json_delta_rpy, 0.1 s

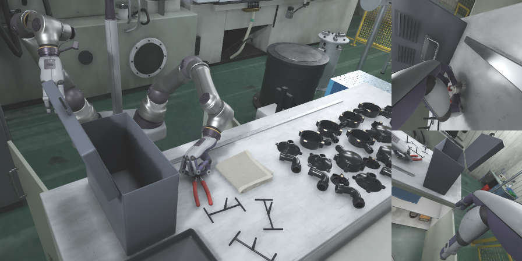R 395 -212 186, 0 0 -100, 100 0 0, 106, tips 16 -12 136, 28 115 137, 5 116 138, -18 116 134. L 691 212 1, 50 2 -86, -27 95 -13, 0, tips 17 -32 113, 24 -64 114, 5 -32 79, -11 -28 71. Camera 1432 -78 764, -77 28 -57, 29 95 8

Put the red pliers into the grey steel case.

{"left": {"position": {"x": -3.7, "y": -3.8, "z": -0.2}, "rotation": {"roll": 0.1, "pitch": 1.8, "yaw": 3.3}}}
